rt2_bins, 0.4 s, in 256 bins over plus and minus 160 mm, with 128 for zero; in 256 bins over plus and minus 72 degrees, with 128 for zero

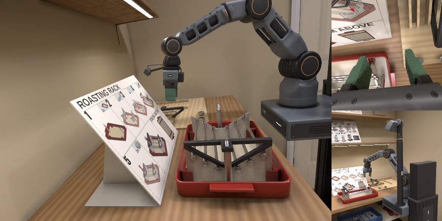R 589 144 165, 13 0 -99, -1 -100 0, 62. Base. Camera 486 909 332, 17 -95 -28, -98 -13 -14

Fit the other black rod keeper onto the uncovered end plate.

0 160 60 110 128 136 128 88 128 128 128
